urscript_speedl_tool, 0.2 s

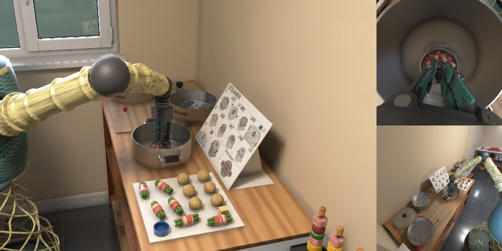R -87 847 1547, -1 100 1, -78 -1 62, 18. Base. Camera 927, 1 45 89, 100 -3 0

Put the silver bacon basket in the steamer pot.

speedl(in_tool([0.001, 0.004, 0.007, 0.00, 0.00, 0.00]), a=5)
rq_move(231)
set_base([0.000, 0.000, 0.00])
